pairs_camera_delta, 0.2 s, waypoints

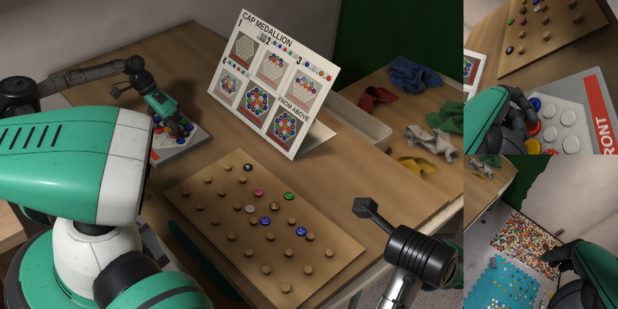R 295 205 775, 0 71 70, 82 -40 41, 96, tips 15 -12 123, 21 106 124, 4 106 125, -13 107 122, -28 104 102. L -204 -67 1523, -2 71 71, -86 -38 35, 24, tips 16 -20 106, 17 -74 108, 7 -44 73, -10 -40 65, -21 -39 58. Base. Camera 1914, 0 -71 -70

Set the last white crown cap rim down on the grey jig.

R: position x=+0 y=+0 z=+0 | L: position x=+36 y=+27 z=-28 rotation rx=+0.0 ry=+1.1 rz=+0.3 grip=+1 thumb thumb_x=+0 thumb_y=+0 thumb_z=+0 index index_x=+0 index_y=+0 index_z=+0 middle middle_x=+0 middle_y=+0 middle_z=+0 ring ring_x=+0 ring_y=+0 ring_z=+1 little little_x=+0 little_y=+0 little_z=+2 | base forward=+0 left=+0 turn_left=+0.0
